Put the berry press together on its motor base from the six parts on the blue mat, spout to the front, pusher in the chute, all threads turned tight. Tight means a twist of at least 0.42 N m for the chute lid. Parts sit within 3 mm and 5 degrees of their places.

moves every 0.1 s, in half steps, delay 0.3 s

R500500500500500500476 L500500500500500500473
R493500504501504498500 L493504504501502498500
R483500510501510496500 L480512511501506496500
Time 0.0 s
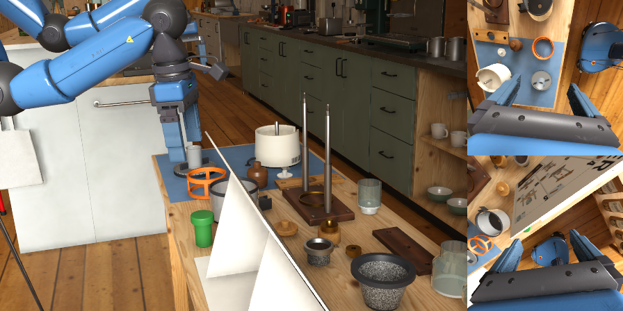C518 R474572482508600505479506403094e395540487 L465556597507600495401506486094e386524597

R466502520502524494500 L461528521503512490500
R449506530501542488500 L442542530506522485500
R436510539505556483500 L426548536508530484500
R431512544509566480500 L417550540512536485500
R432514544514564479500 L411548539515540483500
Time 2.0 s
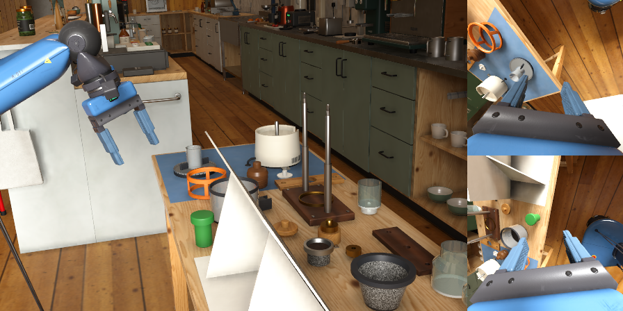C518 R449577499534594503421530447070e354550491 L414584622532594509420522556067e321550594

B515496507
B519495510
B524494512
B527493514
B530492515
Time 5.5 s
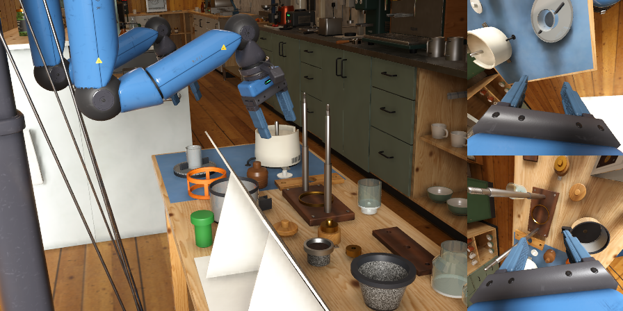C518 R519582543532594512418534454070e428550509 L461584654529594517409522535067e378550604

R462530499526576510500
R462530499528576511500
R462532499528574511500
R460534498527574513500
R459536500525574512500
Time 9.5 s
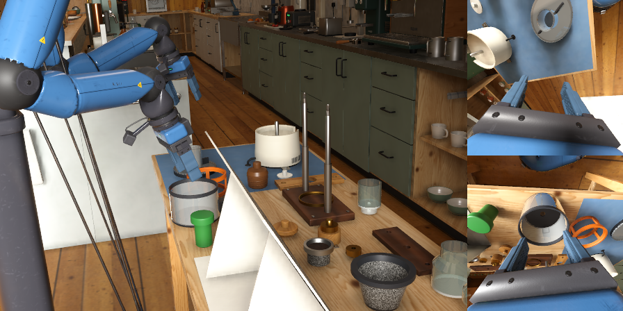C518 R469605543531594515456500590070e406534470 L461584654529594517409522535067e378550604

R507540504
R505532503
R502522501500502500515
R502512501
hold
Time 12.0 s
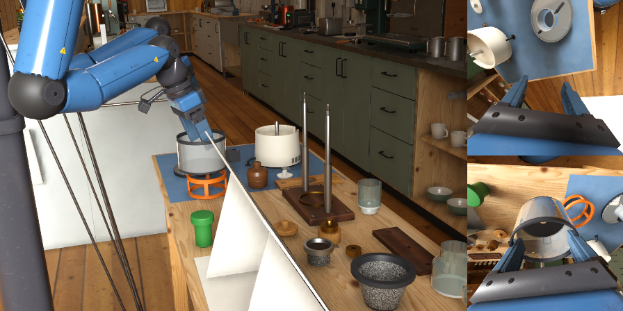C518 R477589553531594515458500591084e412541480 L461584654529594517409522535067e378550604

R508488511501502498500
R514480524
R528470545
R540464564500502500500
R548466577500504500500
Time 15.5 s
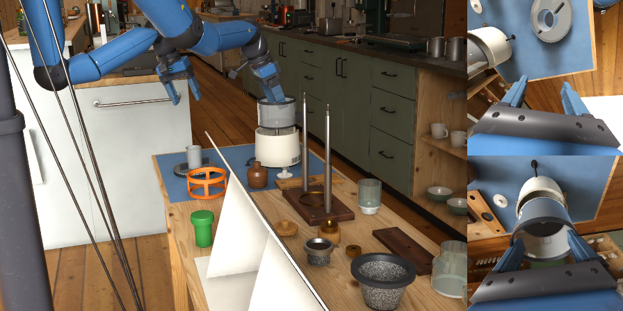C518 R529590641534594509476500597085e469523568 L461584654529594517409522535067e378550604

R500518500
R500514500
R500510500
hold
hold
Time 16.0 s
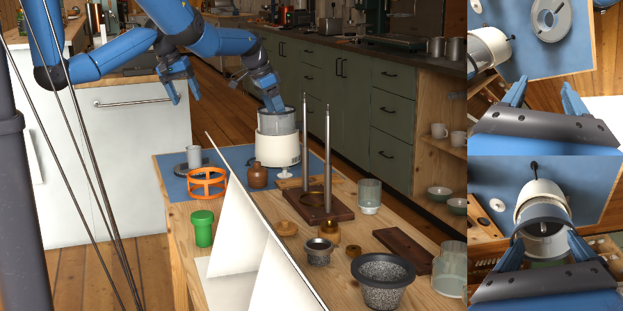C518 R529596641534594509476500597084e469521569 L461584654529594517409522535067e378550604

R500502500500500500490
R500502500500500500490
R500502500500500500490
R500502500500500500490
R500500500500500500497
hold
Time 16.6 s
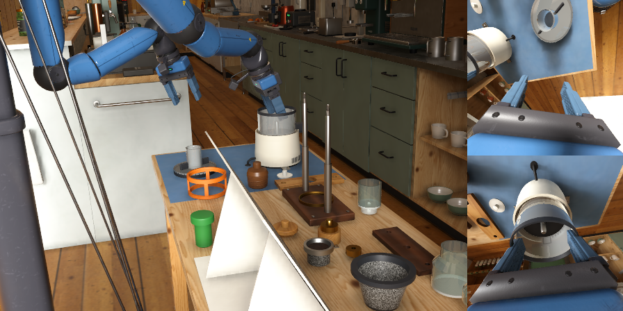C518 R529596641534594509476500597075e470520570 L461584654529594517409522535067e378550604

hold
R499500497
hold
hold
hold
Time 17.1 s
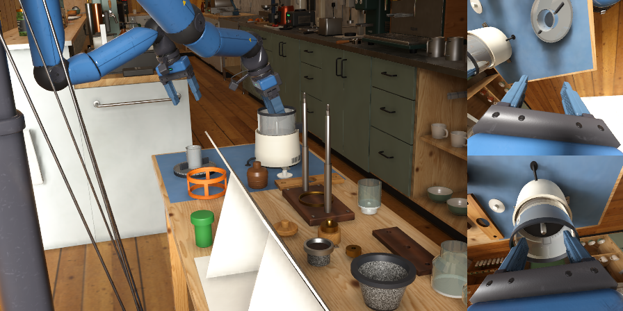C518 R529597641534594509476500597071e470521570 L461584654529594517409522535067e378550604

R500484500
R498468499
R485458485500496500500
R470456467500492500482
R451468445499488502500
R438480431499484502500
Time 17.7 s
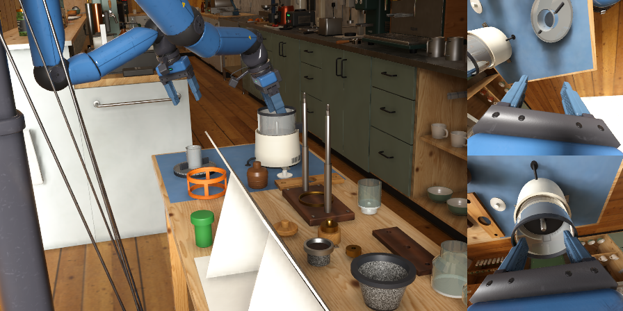C518 R529593641534594509476500597071e469522569 L461584654529594517409522535067e378550604

R431492423499482502500
R430500420499480502500
R431512423499476502500
R433520424499476502500
R433528424499476502500
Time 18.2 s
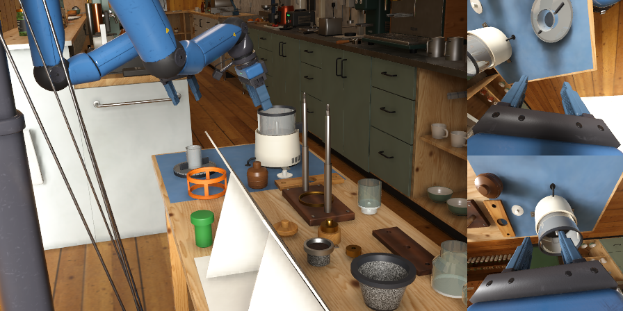C518 R514586624531594513462499593053e454542545 L461584654529594517409522535067e378550604

R433532426500474500500
R432534428500474500500
R434536429500476500500
R436540430500476500500
R438544431500476500500
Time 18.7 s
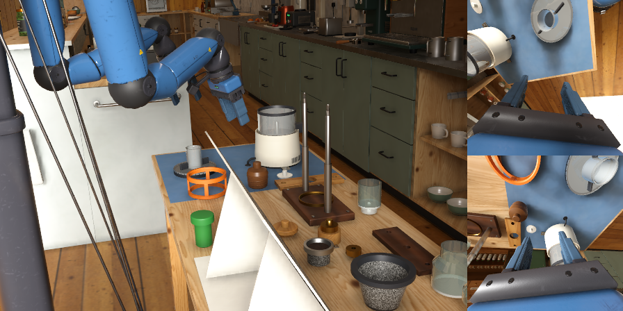C518 R495592603527594520441499581053e439549520 L461584654529594517409522535067e378550604

R446548440500480500500
R457550453500484500500
R471544470500488500500
R484534484
R494520494500498500500
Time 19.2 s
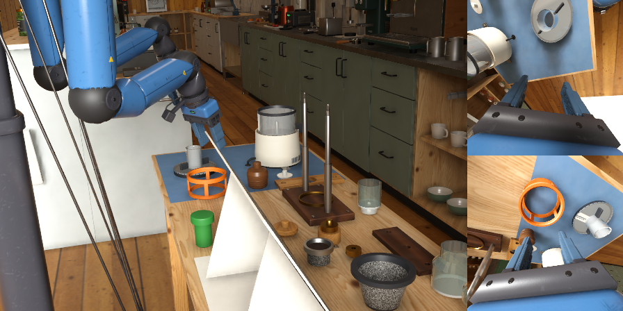C518 R480603587523594525427499568053e429549501 L461584654529594517409522535067e378550604

hold
hold
hold
R500506500
R499516502
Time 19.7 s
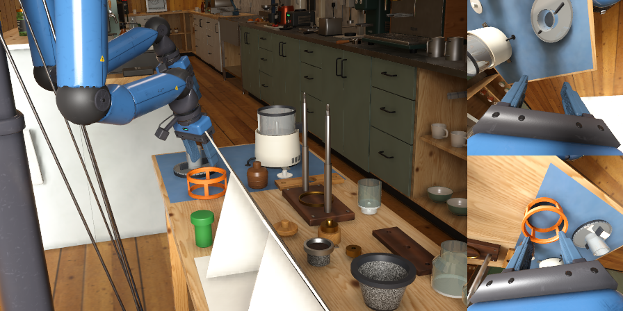C518 R476610582521594527423499564053e427548496 L461584654529594517409522535067e378550604

R500528504498500499500
R502536505
R502538505
R503534504
R503528502
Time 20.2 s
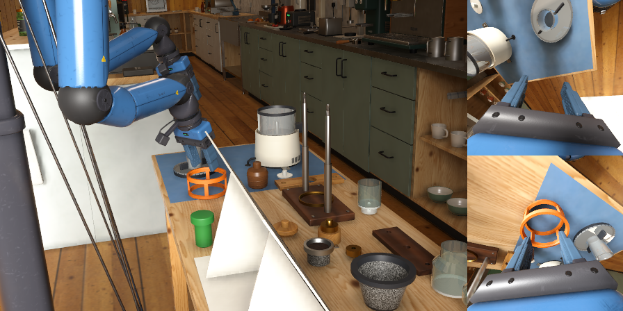C518 R476616583522594526423500564053e428548497 L461584654529594517409522535067e378550604

R502520501500500500515
hold
hold
R500500500
hold
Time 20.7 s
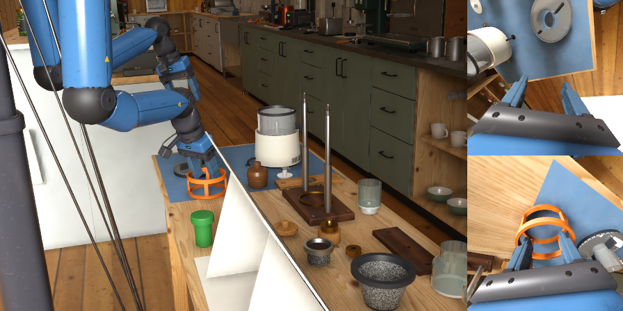C518 R476623584522594526423500564060e429549499 L461584654529594517409522535067e378550604

hold
R500486500500500500505
R502468501
R506442506500498500500
R510424510
R518412517500496500500
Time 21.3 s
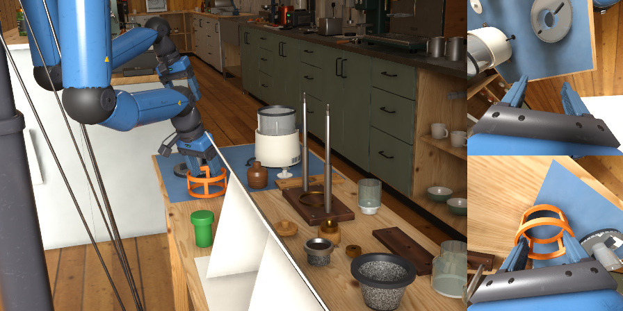C518 R477620584522594526423500564068e429549499 L461584654529594517409522535067e378550604

R529408523500496500500
R537412532500496500500
R544418540500494500500
R552426547500494500500
R557436554499494502500
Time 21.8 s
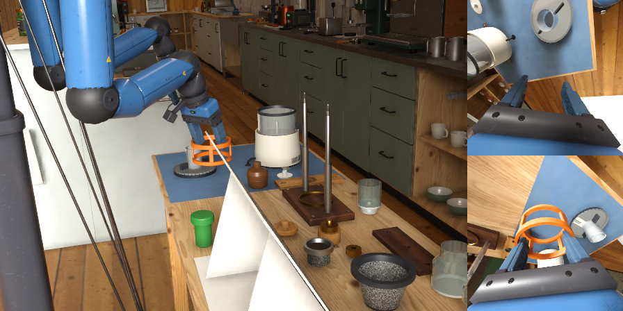C518 R483596589521594527421500561068e431549505 L461584654529594517409522535067e378550604

R560444561500492500500
R562452566500492500500
R564464570500492500500
R565472573500492500500
R566480575501492498500
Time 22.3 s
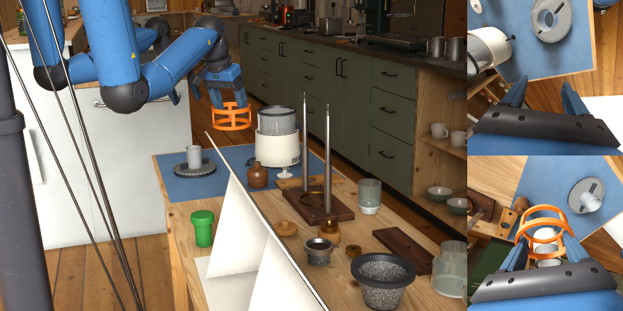C518 R498579605518594528417500555068e444548525 L461584654529594517409522535067e378550604

R565486577501492498500
R562496578500490500500
R562502578500490500500
R556508572501492498500
R548512566503494499500
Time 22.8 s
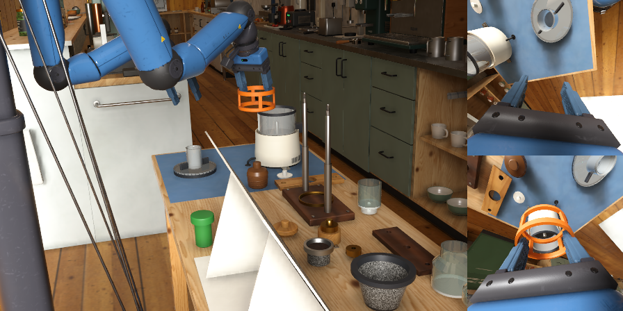C518 R516575626516594529412500548068e461539546 L461584654529594517409522535067e378550604

R535514549503496499500
R522510531
R508506514
hold
hold
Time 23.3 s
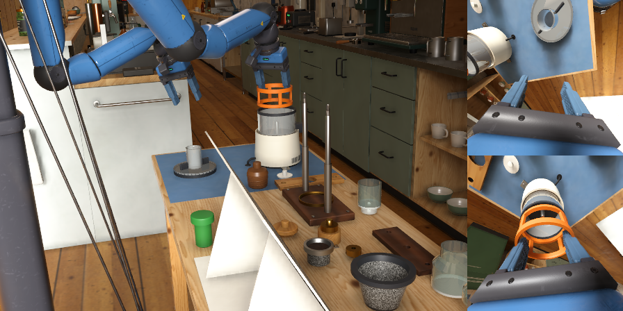C518 R528578641514594531410500544069e471528559 L461584654529594517409522535067e378550604

hold
R500500500
hold
R500506500
R500516500
R500522500498498499500
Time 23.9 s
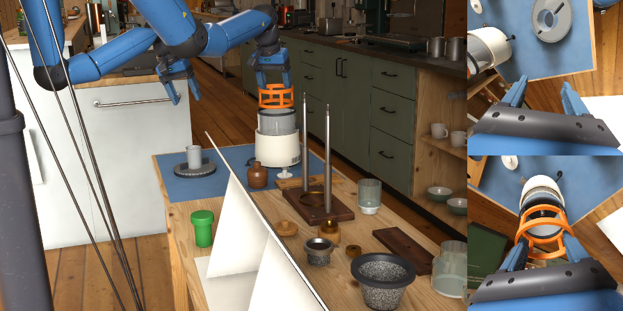C518 R528578641515594531410500544069e471528560 L461584654529594517409522535067e378550604

R500526500
R500530500
R500536500
R500544500
R500550500
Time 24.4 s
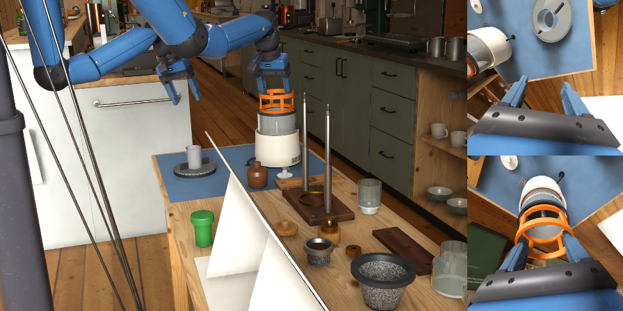C518 R528584642515594530410501543069e471527560 L461584654529594517409522535067e378550604

R499546497
R499536497
R500528500
R500522500
R498514499
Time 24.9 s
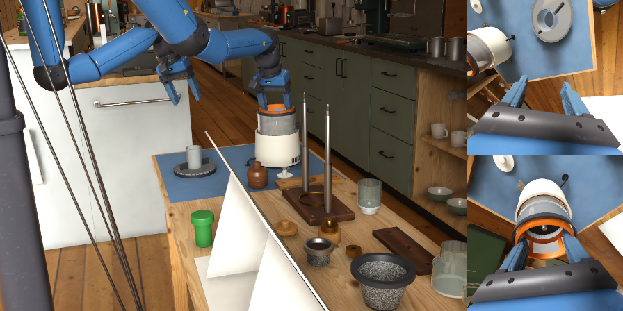C518 R528596642515594530410501543069e472526561 L461584654529594517409522535067e378550604

hold
hold
R500504500500500500490
R500504500500500500490
R500504500500500500490
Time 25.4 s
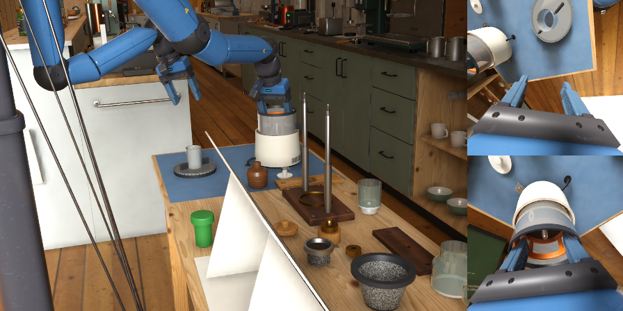C518 R528600642515594530410501543068e473525562 L461584654529594517409522535067e378550604

hold
R500502500500500500491
R500498500
hold
hold
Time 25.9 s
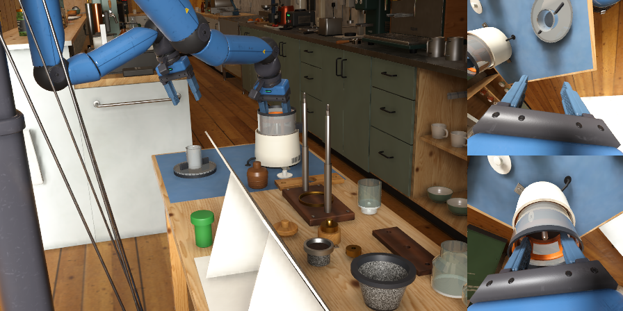C518 R528600642515594530410500543058e473525562 L461584654529594517409522535067e378550604

hold
hold
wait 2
R500482500
R500462500
R498440495500502500500
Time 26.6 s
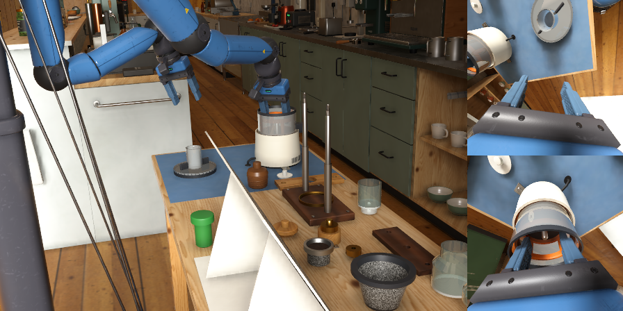C518 R528600642515594530410500543056e473525562 L461584654529594517409522535067e378550604

R499426481500504500500
R494444444500510500500
R490472407499518502484
R486488389499524502500
R487492388499526502500
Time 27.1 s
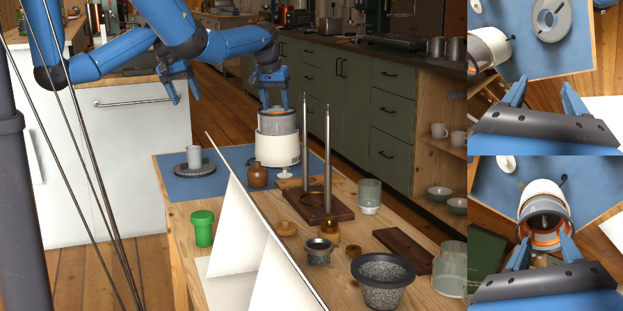C518 R528586639516594530411501545056e469532555 L461584654529594517409522535067e378550604

R487498388497526501500
R488500386497528501500
R490500387497532501500
R493500386497534501500
R495502385497536501500
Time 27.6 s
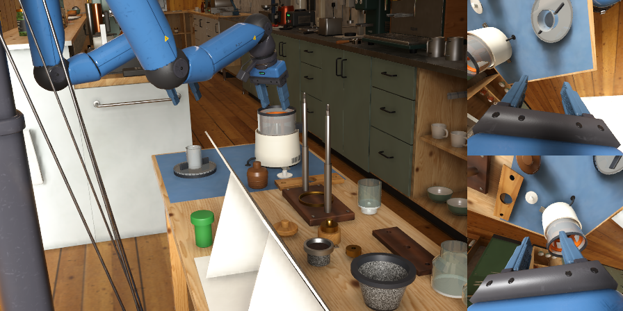C518 R525583609521594525423500564056e457544535 L461584653529594517409522535067e378550604

R498504384497540501500
R500504385500542500500
R502504385500544500500
R507504385498546499500
R510504387498548499500
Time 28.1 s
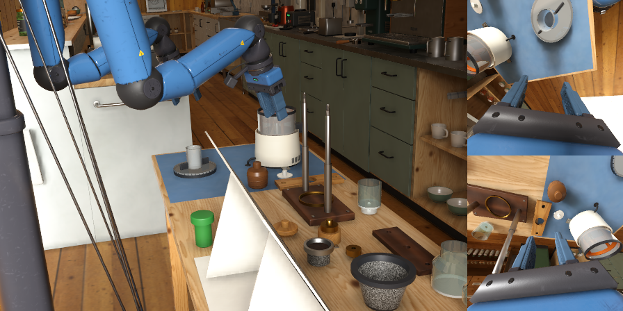C518 R523583578528595516449501586040e445549520 L461584654529594517409522535067e378550604

R516506385498550499500
R518506386498552499500
R520508385498554499500
R524510387498554499500
R527512387498554499500
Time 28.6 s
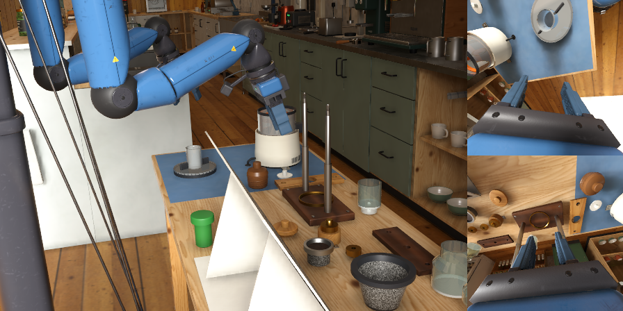C518 R526584547533595502491501600040e436550513 L461584654529594517409522535067e378550604

R530510389497554498500
R532512390497552498500
R534514390497550496500
R535514391497548496500
R537516392497546498500
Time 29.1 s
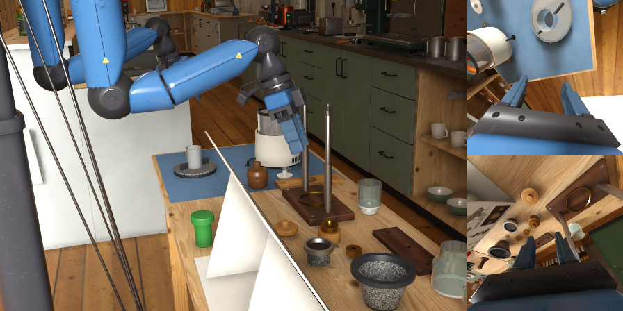C518 R533587516530594485541501591040e439550513 L461584654529594517409522535067e378550604

R539518393498544499500
R539520393499542497500
R538522395497538496500
R540526396497536498500
R539530398497534498500
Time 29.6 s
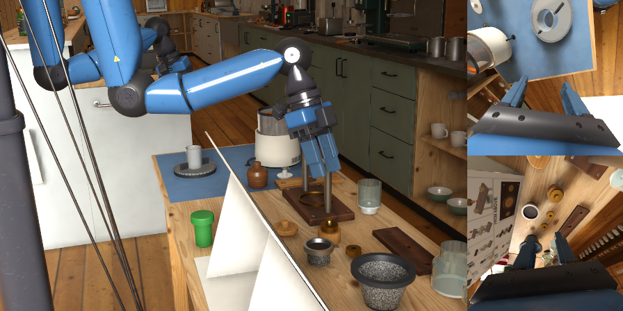C518 R542591487523593473575501566040e452548510 L461584654529594517409522535067e378550604

R538534402497532498500
R534540411497528498500
R528542424497522496500
R518538448499514497500
R509528468498508499500
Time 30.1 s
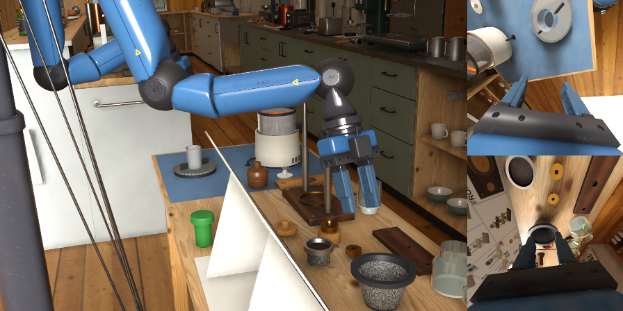C518 R552600460514592464593501538040e469543502 L461584654529594517409522535067e378550604

R503514486498504499500
hold
hold
R499508497
R498518495
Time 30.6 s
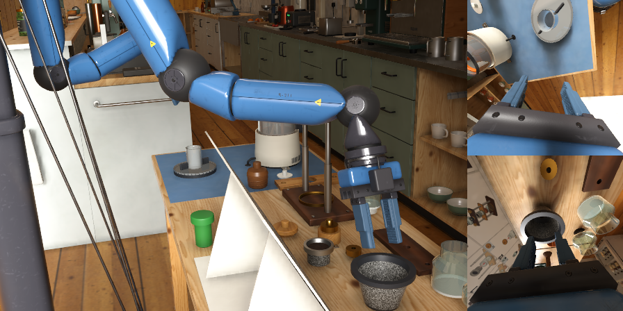C518 R555607449511592462596500528040e475540498 L461584654529594517409522535067e378550604

R498530492
R499538490502498501500
R500538491
R502536492
R501530494
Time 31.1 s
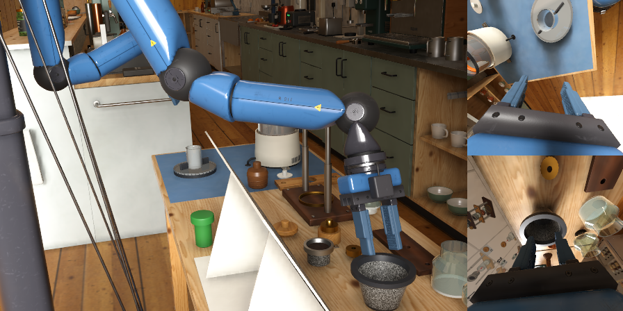C518 R555612448511592462596500529040e476539497 L461584654529594517409522535067e378550604

R502520497500500500515
R501510498
hold
hold
hold
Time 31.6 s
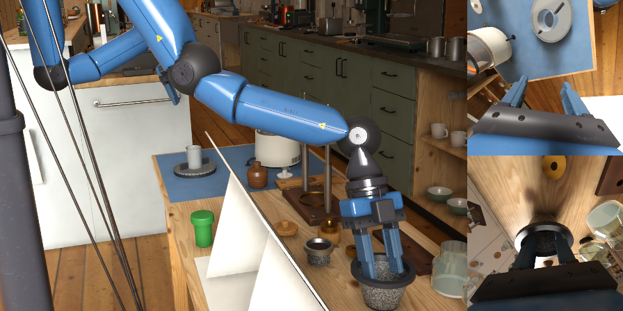C518 R556620446511592463596500529040e480536495 L461584654529594517409522535067e378550604

hold
hold
hold
R500486500498500499506
R500472500
R497454505500498500500
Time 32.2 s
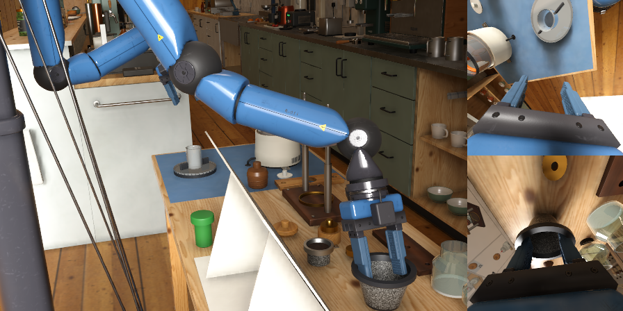C518 R555620446511592463596500529053e480536495 L461584654529594517409522535067e378550604

R495436509502496501500
R493422517502494501500
R490420526502490501500
R484426537502488501500
R482438540500488500500
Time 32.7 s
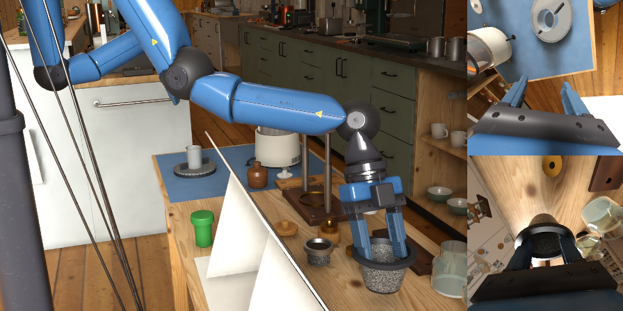C518 R555609448512592463595500531054e474540498 L461584654529594517409522535067e378550604

R483458534499490502500
R489476524499494502500
R496490511
hold
hold
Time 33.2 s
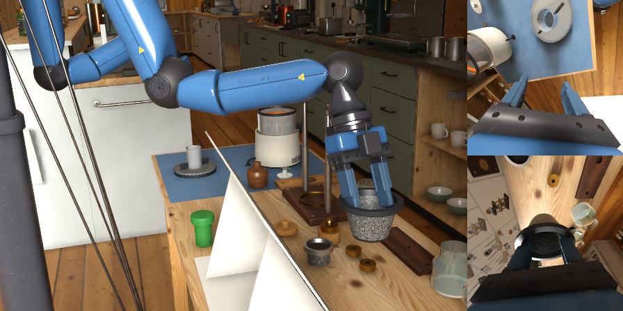C518 R551593456515592465592500540054e467544502 L461584654529594517409522535067e378550604

hold
hold
R498496499
hold
hold
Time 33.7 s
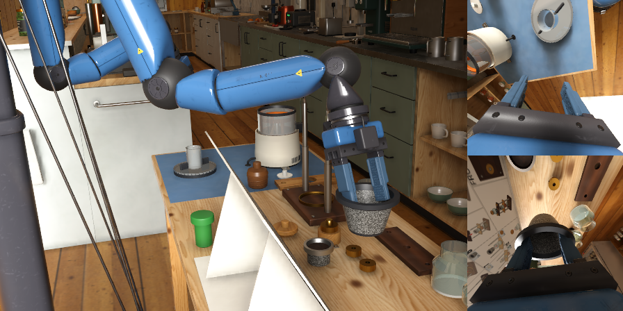C518 R551592458515592465591501541054e466544502 L461584654529594517409522535067e378550604

hold
R495492513502494501500
R486482529503490502500
R473470556502484501500
R463460578502476501500
R456460592502472501500
